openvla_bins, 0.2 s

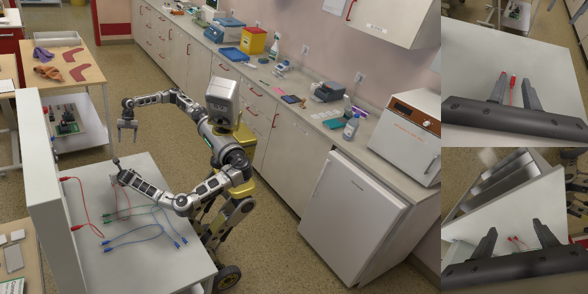R -528 -36 1738, -10 98 19, 95 3 30, 70. L -507 146 1542, -46 5 89, 86 -21 46, 30. Base. Camera 1168, 11 -80 -59

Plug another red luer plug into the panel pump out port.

128 126 138 131 139 120 163 126 131 138 128 130 130 69 128 128 128
